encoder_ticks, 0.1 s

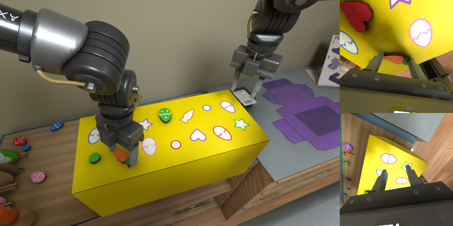R joints 142 48 -130 120 -75 29 28, 437 -364 350, 0 0 -100, -81 -59 0, 50. L joints 124 -4 -113 113 -59 31 -27, 382 26 269, -11 14 -98, -78 -62 0, 67. Torso joints 757. Base. Head -18 47. Camera 127 -25 673, 65 -21 -73, -31 -95 0
3661,2590,565,3411,1193,2374,2365,50,3456,2006,760,3332,1379,2401,1740,67,757,0,0,2048,1842,2581

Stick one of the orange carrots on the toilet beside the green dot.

3661,2590,565,3411,1193,2374,2365,50,3454,2006,760,3338,1380,2391,1745,82,757,0,0,2048,1842,2581
